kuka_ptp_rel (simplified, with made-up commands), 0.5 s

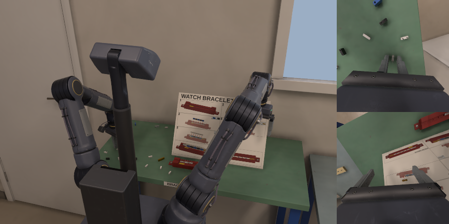R joints 18 13 11 77 -22 88 7, 440 -378 181, 0 0 -100, 26 97 0, 110. L joints -5 15 -8 112 -22 54 -14, 398 264 14, 0 0 -100, 40 91 0, 23. Torso joints 483. Base. Camera -766 -379 887, 84 27 -47, 29 -96 -3

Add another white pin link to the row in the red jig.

L: GRIP(0.0)
